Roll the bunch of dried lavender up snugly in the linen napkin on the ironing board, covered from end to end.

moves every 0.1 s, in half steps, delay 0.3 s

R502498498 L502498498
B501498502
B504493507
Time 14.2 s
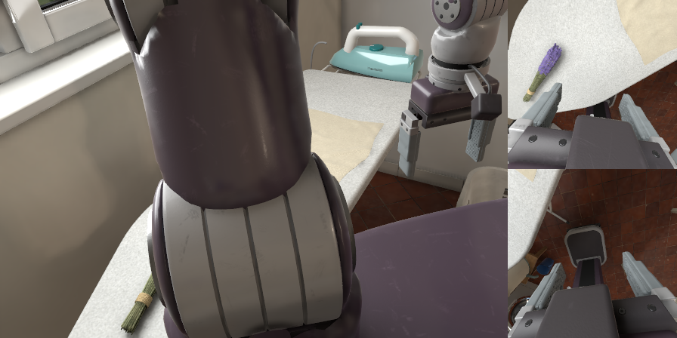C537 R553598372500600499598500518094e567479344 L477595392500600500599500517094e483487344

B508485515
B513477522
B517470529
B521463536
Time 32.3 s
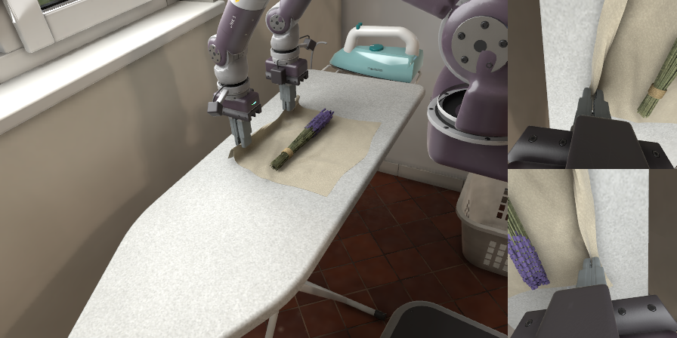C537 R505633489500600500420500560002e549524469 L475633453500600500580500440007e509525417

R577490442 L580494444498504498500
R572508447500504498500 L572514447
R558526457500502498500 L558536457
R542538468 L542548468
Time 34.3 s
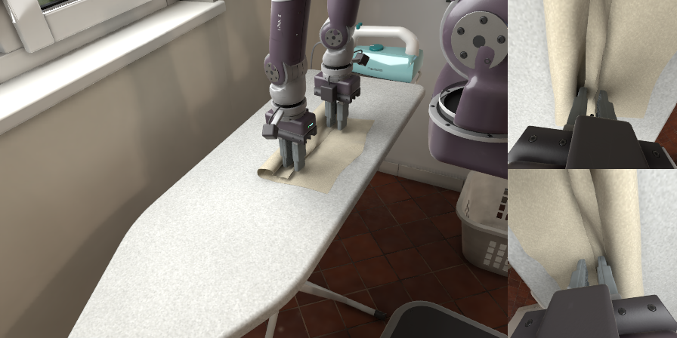C537 R532638469500600500423500564019e553514461 L502638433500600500577500437019e517514415

R453480537508496519500 L461488529515498513500
R444496543508498519500 L456502532515500513500
R456508532507500513500 L464510524512500510500
R475512518504500507500 L481514514508500507500
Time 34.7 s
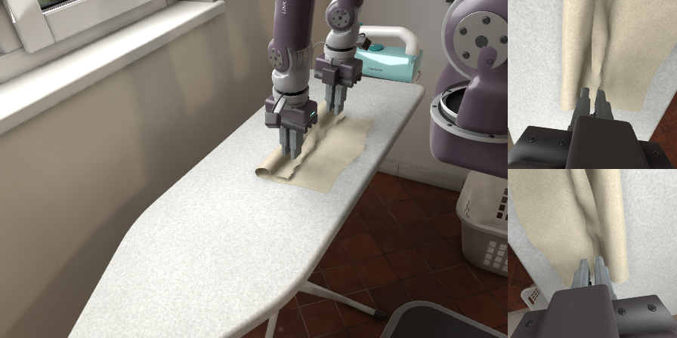C537 R529627471490599504421490560012e558505460 L500630434493599508580510440012e519507412

R491512506 L493512506
R498508502 L498508500
R502504500500500502500
R500504500 L500504500
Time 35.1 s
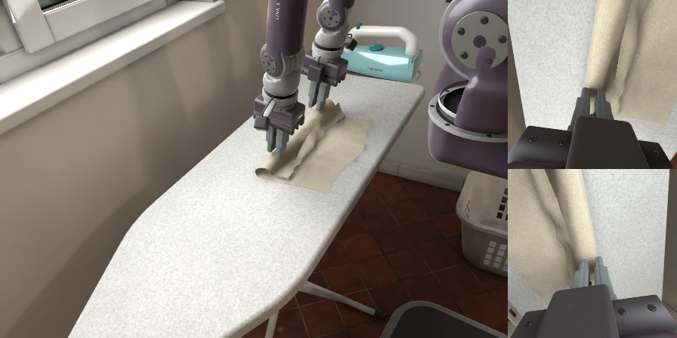C537 R520629477481598508421481559012e556508462 L493632440487598516579520442012e517510412

hold
hold
R509506494 L509504494
R520506487 L515506486
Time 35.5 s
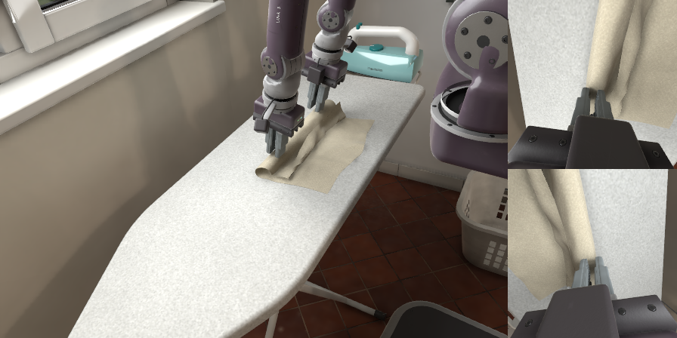C537 R520629478480598508422479558012e556509463 L492633440486598516579521442012e517511412

R530508479 L526508478
R537510471 L533506474
R535510472 L532508477
R528508479 L524508480
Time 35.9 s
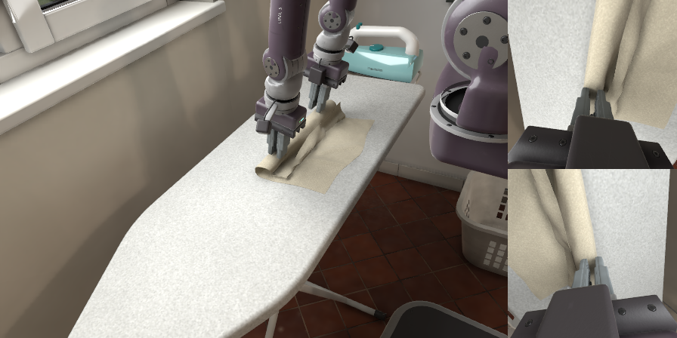C537 R521629477480598508422479558012e556509463 L494634439486598517578521442012e517511412

R514510489 L514508489
R503506495
hold
hold
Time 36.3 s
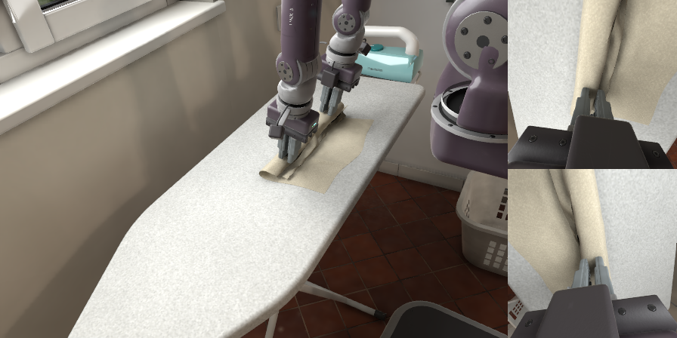C537 R527630472480598508422479558012e557507461 L499634435486598517578522442012e519510412

hold
hold
hold
L502494498
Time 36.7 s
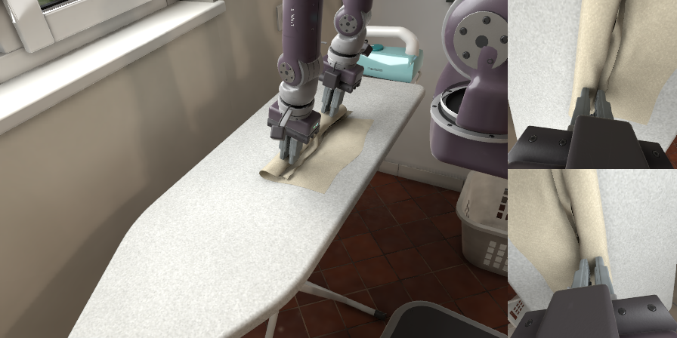C537 R527630472480598508422479558012e557507461 L500634435486598517578521442012e519510412

L498484500
L486480511
L473484518
L475498518
